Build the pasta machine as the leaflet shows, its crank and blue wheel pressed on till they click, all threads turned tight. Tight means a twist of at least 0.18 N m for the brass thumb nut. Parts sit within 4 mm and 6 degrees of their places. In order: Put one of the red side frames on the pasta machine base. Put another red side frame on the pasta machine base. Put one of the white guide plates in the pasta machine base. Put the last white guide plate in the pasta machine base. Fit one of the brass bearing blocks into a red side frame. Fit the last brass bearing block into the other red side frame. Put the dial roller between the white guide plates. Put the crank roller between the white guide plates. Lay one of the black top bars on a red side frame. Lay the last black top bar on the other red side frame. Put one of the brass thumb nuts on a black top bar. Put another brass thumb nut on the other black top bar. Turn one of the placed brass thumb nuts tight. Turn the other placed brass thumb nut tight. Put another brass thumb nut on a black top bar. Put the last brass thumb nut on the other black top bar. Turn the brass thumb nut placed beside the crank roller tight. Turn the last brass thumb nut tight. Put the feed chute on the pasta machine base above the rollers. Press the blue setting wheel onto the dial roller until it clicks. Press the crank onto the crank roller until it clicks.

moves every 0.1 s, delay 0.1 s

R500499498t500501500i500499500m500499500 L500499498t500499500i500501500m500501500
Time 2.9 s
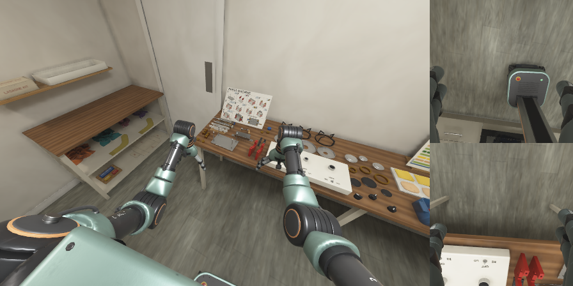C543 R574648357500600500406500534126t500425646i512574647m488574647e560598279 L470651369500600500594500466126t500575645i512426647m488426647e447619297 E520544

R507504495500501501500t500509500i500491500m500491500 L494505494503501500500t500491500i500509500m500509500
R517512490500502502500t500512500i500488500m500488500 L484513488507502499500t500488500i500512500m500512500
R529520482499503503500t500511500i500489500m500489500 L476520477510505498500t500489500i500511500m500511500
R536525476499504503500t500508499i500490499m500490499 L472520467513508497500t500492500i500511500m500511500
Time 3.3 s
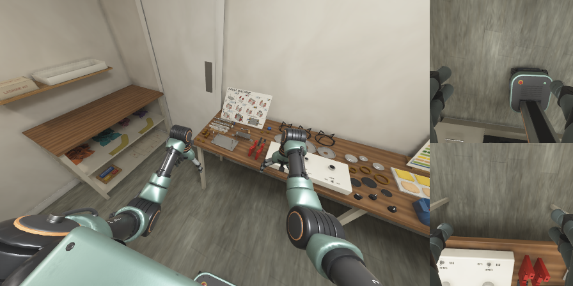C543 R580653354498600499407498536109t500436646i512562647m488562647e564601276 L465656365501600508593502463109t500564646i512438647m488438647e438623289 E520544

R543529471500505503500t500506500i500489500m500489500 L477516462513510496500t500493500i500511500m500511500
R545529468500505503500t500506500i500489500m500489500 L487508466510509496500t500494500i500511500m500511500
R546527467500505503500t500506500i500488500m500488500 L495503477506506498500t500494500i500511500m500511500
R547527466499505503500t500507500i500489500m500489500 L500501490t500494500i500511500m500511500
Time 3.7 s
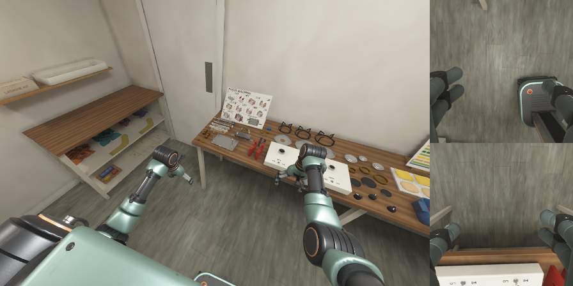C543 R600667341493600499410494543085t500445646i512547647m488547647e577609268 L458661353508597523588504452086t500555646i512452647m488452647e420625272 E520544

R547525465500505502500t500508500i500489500m500489500 L502500498500501500500t500493500i500511500m500511500
R546522462500504502500t500508500i500488500m500488500 Lt500492500i500511500m500511500
R544517460500504501500t500509500i500488500m500488500 L499499499500500500500t500491500i500512500m500512500
R544514457500504500500t500509500i500488500m500488500 Lt500491500i500512500m500512500
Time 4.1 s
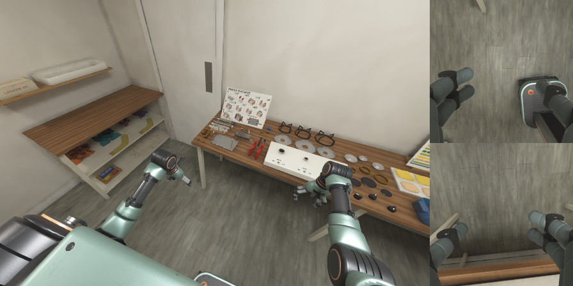C543 R619676324490600499413492549062t500455646i512534647m488534647e588614255 L458661352508597522588504452064t500546646i512465647m488465647e419625270 E520544

R542511457501503500500t500509500i500495500m500495500 Lt500491500i500511500m500511500
R543509456501503500500t500511500i500494500m500494500 Lt500491500i500506500m500506500
R543506456500503500500t500512500 Lt500489500i500504500m500504500
R542503455500503499500t500508500i500499500m500499500 Lt500488500
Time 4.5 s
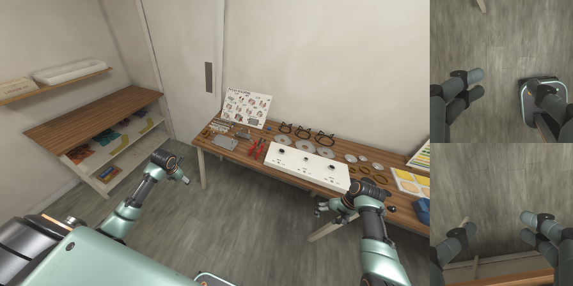C543 R635679309490600500415492552045t500466646i512528647m488528647e600615241 L458661353508597523588504452046t500536646i512473647m488473647e419625271 E520544

R542499454501502498500t500511498i500490498m500490498 Lt500495499i500506499m500506499
R540495453501501498500t500504500i500499500m500499500 Lt500483495i500514496m500514496
R540491453500500498500t500512497i500490498m500490498 Lt500497500i500499500m500499500
R539487453500500497500t500499501i500503501m500503501
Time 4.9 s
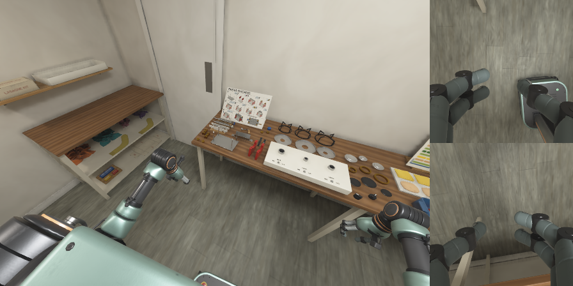C543 R652678290493600501416493554031t500475645i512523646m488523646e611612224 L458661353508597522588504452023t500522644i512482645m488482645e419625271 E520544

R537482454500499497500 Lt500505502
R536478454500498497500t500495501i500505501m500505501
R533475458500497497500 Li500499500m500499500
R529472462499497497500
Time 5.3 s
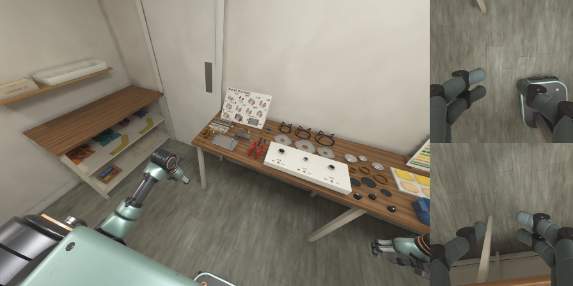C543 R669668270498600501414498551036t500473645i512526647m488526647e621602208 L458661353508597522588504452036t500527646i512474647m488474647e418625271 E520544

R521474470499497498500
R515478478499497498500
R508486487
R503492494
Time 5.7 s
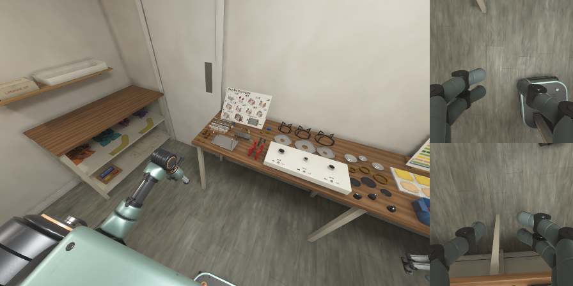C543 R675661263500600500412500548036t500473645i512526647m488526647e627592200 L458661353508597523588504452036t500527646i512474647m488474647e419625271 E520544

hold
hold
hold
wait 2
R498498498 L498499498
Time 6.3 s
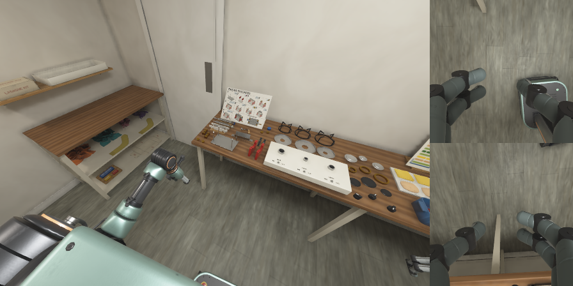C543 R676661262500600500413500548036t500473645i512526647m488526647e627592200 L458661353508597522588504452036t500527646i512474647m488474647e419625271 E520544

hold
R498498498 L498499499
hold
hold
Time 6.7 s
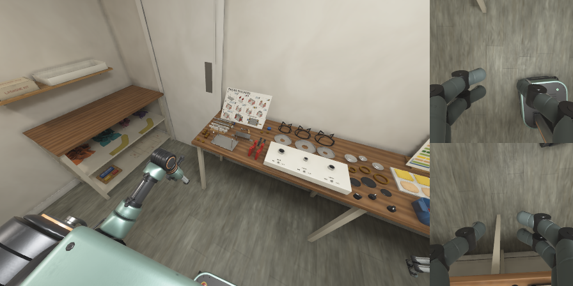C543 R675661262500600500413500549036t500473645i512526647m488526647e628591199 L458661353508597522588504452036t500527646i512474647m488474647e418625271 E520544

E497501
E480505
E453513
E430519
E425520
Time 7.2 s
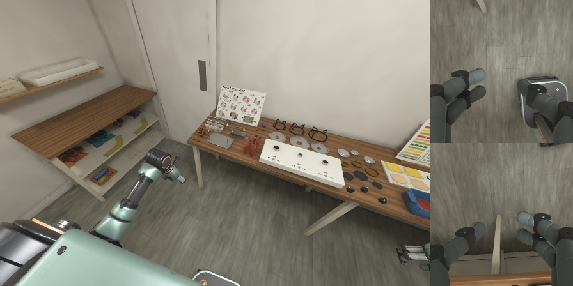C546 R669660287500600500406500535036t500473645i512526647m488526647e631590218 L440660346504597523594504465036t500527646i512474647m488474647e413624259 E511546

E444515
hold
hold
hold
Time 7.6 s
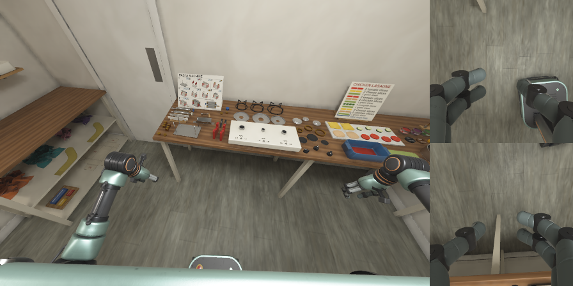C548 R655659318500600500401500517036t500473645i512526647m488526647e631589243 L420659333500597524599504483036t500527646i512474647m488474647e409623243 E501549

hold
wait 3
B501501500
B504505499
B507509499
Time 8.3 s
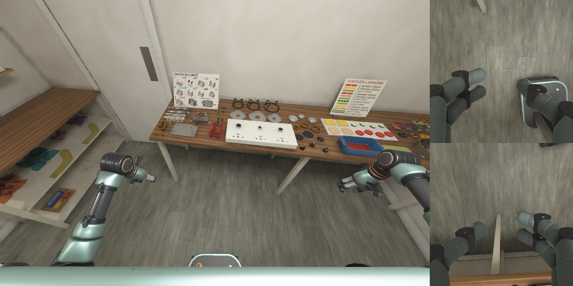C549 R654659319500600500401500516036t500473645i512526647m488526647e630589245 L419659332500597524599504484036t500527646i512474647m488474647e409623243 E500549

B511513498
B515517498
B518521497
B521525497
